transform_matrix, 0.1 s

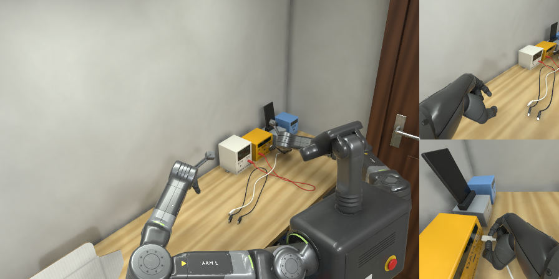R 737 -354 30, 65 18 -74, 14 -98 -11, 2, tips 17 35 106, 18 57 108, 7 45 62, -10 43 56, -22 41 51. L 484 220 232, 8 -38 -92, -100 1 -9, 14, tips 15 -27 124, 16 -68 126, 7 -43 74, -10 -40 66, -21 -39 60. Base. Camera -402 651 1012, 74 -43 -52, -53 -84 -7
right matrix: 0.744 0.144 0.652 0.737 0.034 -0.983 0.178 -0.354 0.667 -0.110 -0.737 0.030; gripper: 0.002; thumb: 0.017 0.035 0.106; index: 0.018 0.057 0.108; middle: 0.007 0.045 0.062; ring: -0.010 0.043 0.056; little: -0.022 0.041 0.051
left matrix: -0.046 -0.996 0.078 0.484 -0.927 0.014 -0.375 0.220 0.373 -0.089 -0.924 0.232; gripper: 0.014; thumb: 0.015 -0.027 0.124; index: 0.016 -0.068 0.126; middle: 0.007 -0.043 0.074; ring: -0.010 -0.040 0.066; little: -0.021 -0.039 0.060
base: 0.000 0.000 0.000

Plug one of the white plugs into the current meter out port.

right matrix: 0.740 0.153 0.655 0.742 0.044 -0.983 0.180 -0.350 0.671 -0.104 -0.734 0.030; gripper: 0.001; thumb: 0.021 0.051 0.097; index: 0.022 0.040 0.097; ring: -0.011 0.042 0.056; little: -0.021 0.041 0.051
left matrix: -0.046 -0.996 0.077 0.485 -0.927 0.014 -0.376 0.220 0.373 -0.088 -0.923 0.232; thumb: 0.015 -0.026 0.124; index: 0.015 -0.068 0.126; middle: 0.006 -0.044 0.074
